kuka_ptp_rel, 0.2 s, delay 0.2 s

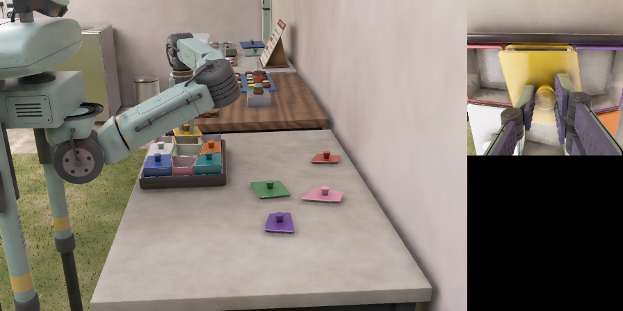R joints -14 110 -81 99 -68 96 23, 417 448 929, 0 -1 -100, 100 5 0, 20. Torso joints 582. Base. Camera 625 -1129 1409, -4 94 -35, 100 3 -4

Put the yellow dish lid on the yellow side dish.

GRIP(0.0)
